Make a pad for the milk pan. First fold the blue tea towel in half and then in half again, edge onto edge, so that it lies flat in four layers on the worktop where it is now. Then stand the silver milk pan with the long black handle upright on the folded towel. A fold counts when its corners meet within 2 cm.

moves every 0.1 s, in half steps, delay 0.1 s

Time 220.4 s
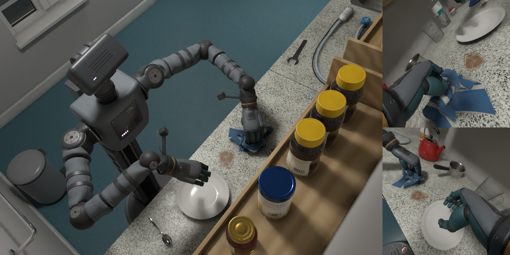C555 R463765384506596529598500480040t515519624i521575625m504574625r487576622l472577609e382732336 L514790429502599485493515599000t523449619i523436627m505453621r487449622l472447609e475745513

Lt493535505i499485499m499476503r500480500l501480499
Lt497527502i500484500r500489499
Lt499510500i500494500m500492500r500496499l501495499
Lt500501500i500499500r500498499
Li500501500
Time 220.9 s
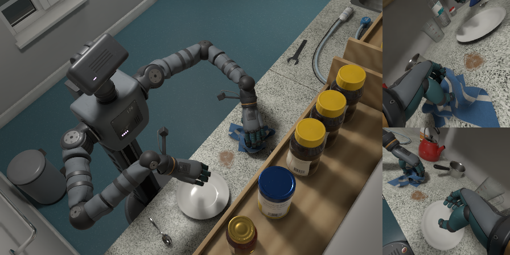C555 R463765384506596529598500480040t515519624i521575625m504574625r487576622l472577609e382732336 L514790429502599485493516599047t515485624i521422625m504424625r487424622l472422609e475745513

hold
hold
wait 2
L496474501503500500500
L498448504
L506432518503494500500
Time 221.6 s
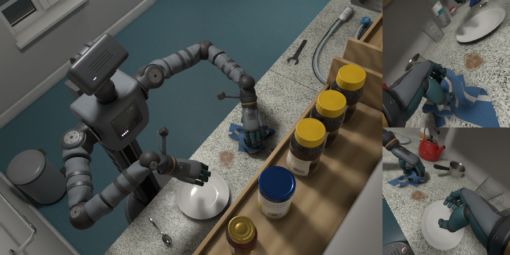C555 R463765384506596529598500480040t515519624i521575625m504574625r487576622l472577609e382732336 L514788429501599485493515599045t515483625i521423625m504423625r487423622l472420609e475745513

L513428538504488502500
L522442556507480502500
L530462570511472502500
L532474573512470503500
L530478570510472503500
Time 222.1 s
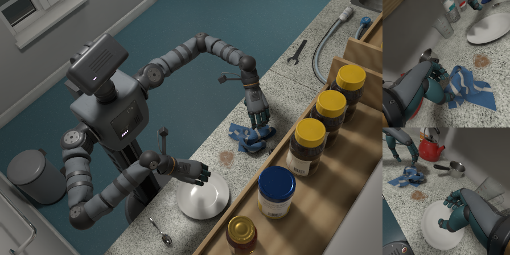C555 R463765384506596529598500480040t515519624i521575625m504574625r487576622l472577609e382732336 L519772441502600491478509597045t515483625i521423625m504423625r487423622l472420609e473737518

L525484561508476501500
L517488547508482501500
L506494525
L500496507
L497500500500498500500
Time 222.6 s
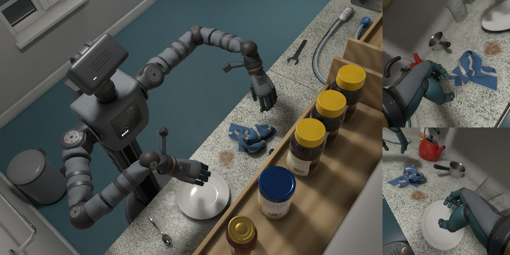C555 R463765384506596529598500480040t515519624i521575625m504574625r487576622l472577609e382732336 L526768455501600499459501591045t515483625i521423625m504423625r487423622l472420609e469732521

hold
hold
L480508497502488499500i500501500l500501500
L464518492502474499500e475476521
L454522489500468500500
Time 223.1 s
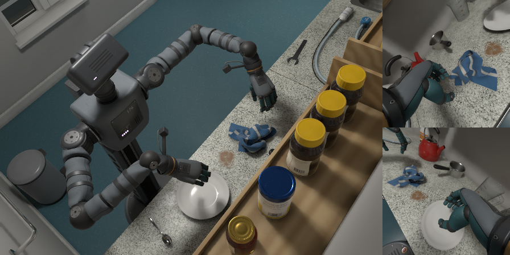C555 R463765384506596529598500480040t515519624i521575625m504574625r487576622l472577609e382732336 L525769455501600499455501589045t515483625i521423625m504423625r487423622l472421609e468730522

L453522487499466498500
L452524489500466500500
L452526489498466501500
L453526487498464501500
L453524487500464500500
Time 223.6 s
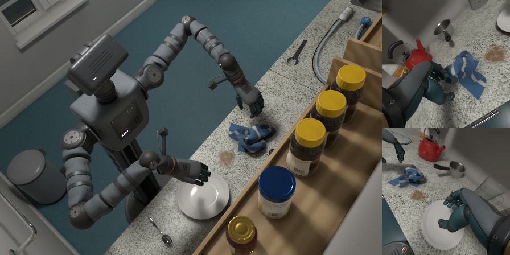C555 R463765384506596529598500480040t515519624i521575625m504574625r487576622l472577609e382732336 L513776452501600500429501571045t515483625i521424625m504423625r487423622l472421609e461722527

L454524489500464500500
L456526488500466500500
L468536491499476498500
L484550495497486500500
L499554496
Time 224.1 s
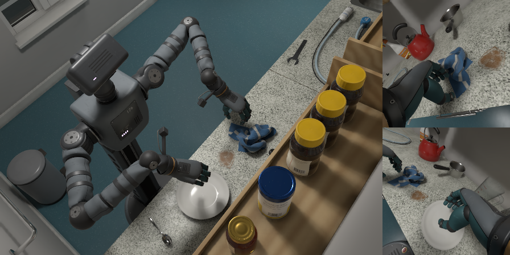C555 R463765384506596529598500480040t515519624i521575625m504574625r487576622l472577609e382732336 L502784449502600500412502547045t515483625i521424625m504423625r487423622l472421609e463724526

L510550493500498500500
L517532490
L520510490
L512500493
hold
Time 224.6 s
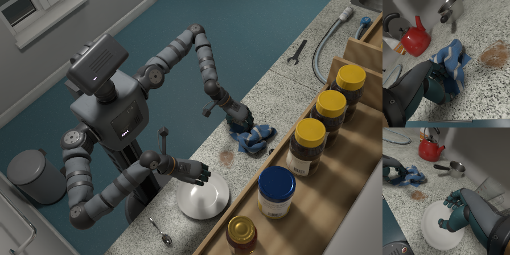C555 R463765384506596529598500480040t515519624i521575625m504574625r487576622l472577609e382732336 L505795447502600499410502544045t515483625i521424625m504423625r487423622l472421609e468731523

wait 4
L498498501
hold
hold
hold
L503498498500508500500
L508496497500514500500
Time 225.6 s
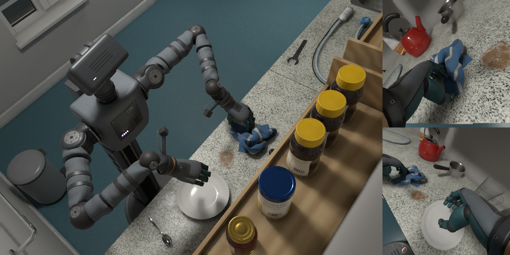C555 R463765384506596529598500480040t515519624i521575625m504574625r487576622l472577609e382732336 L506795447502600499410502544045t515483625i521424625m504423625r487423622l472421609e468732522

L506498495500510500500
L505500494500504500500
hold
hold
hold
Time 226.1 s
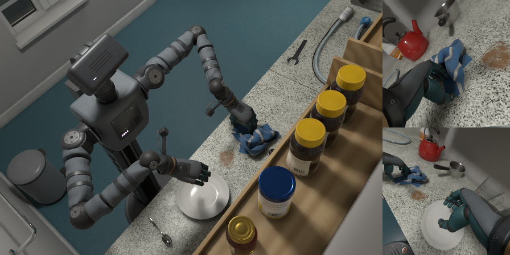C555 R463765384506596529598500480040t515519624i521575625m504574625r487576622l472577609e382732336 L508795445501600499414501550045t515483625i521424625m504423625r487423622l472421609e468732522

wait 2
L500500497t500498500i500501500r500505500l500504500
L503500498t501492499i500504500m500502500r500506500l500506500
L502498499t500498500i500502500r500502500l500502500
Lt500495500i500503500r500503500l500503500
Lt500489498i500506499m500504499r500504500l500503500
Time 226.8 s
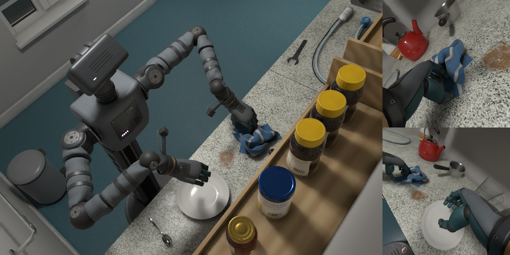C555 R463765384506596529598500480040t515519624i521575625m504574625r487576622l472577609e382732336 L509795445501600499414501550038t515479624i521427625m504425625r487427622l472426609e469733522

Lt500501500i500499500m500501500r500499500l500498500
Li500498500
L497500500r500496500
L497502500
L497504500
